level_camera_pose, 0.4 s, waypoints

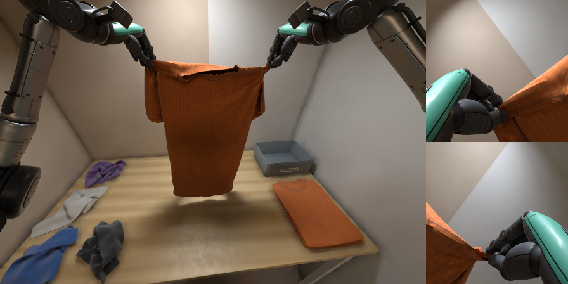R 184 48 500, -15 82 56, -22 -58 79, 0, tips 14 43 123, 23 52 126, 5 41 122, -12 47 122, -28 49 109. L -195 48 500, 14 82 56, -20 58 -79, 0, tips 18 -43 125, 22 -57 127, 4 -46 125, -12 -46 121, -28 -49 109. Base. Head 0 34. Camera 727, 0 57 82, 100 0 0
R546512375485582556478442579000t500500500i500500500m500500500r500500500l500500500 L451512375514582556480558421000t500500500i500500500m500500500r500500500l500500500 B500500500 E500500

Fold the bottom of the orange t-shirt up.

Rt508539475i494472485m501493496 Lt504457472i497530486m502511493r500499500l500499500 B518500514
